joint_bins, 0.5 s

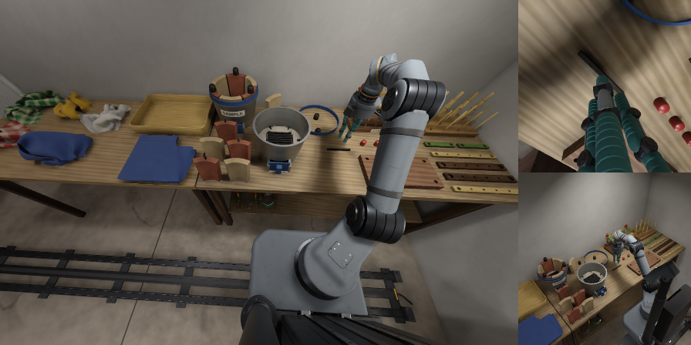R joints 47 -37 40 69 -25 84 -125, 602 -190 93, 0 0 -100, 100 2 0, 25. Torso joints 595. Base. Camera 9 172 675, 54 3 -84, 6 -100 0

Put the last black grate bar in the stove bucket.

135 122 142 140 140 94 139 49 128 128 128 128
